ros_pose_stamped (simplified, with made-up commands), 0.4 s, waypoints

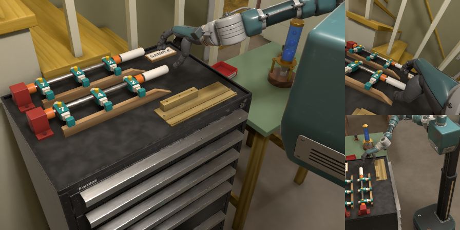R 581 -233 138, 42 22 -88, 90 -22 38, 61, tips 14 9 124, 24 84 125, 6 84 125, -10 40 66, -21 39 60. Base. Camera 19 472 651, 47 -61 -64, -78 -63 2
pose: {position: {x: 0.5814, y: -0.2325, z: 0.1380}, orientation: {x: 0.743, y: 0.624, z: 0.239, w: 0.053}}
gripper: {position: 0.0606}
thumb: {thumb_x: 0.0145, thumb_y: 0.0088, thumb_z: 0.1241}
index: {index_x: 0.0241, index_y: 0.0845, index_z: 0.1255}
middle: {middle_x: 0.0063, middle_y: 0.0843, middle_z: 0.1250}
ring: {ring_x: -0.0096, ring_y: 0.0399, ring_z: 0.0661}
little: {little_x: -0.0214, little_y: 0.0391, little_z: 0.0595}
base: {forward: 0.0000, left: 0.0000, turn_left: 0.000}

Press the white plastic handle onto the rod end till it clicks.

finished: true
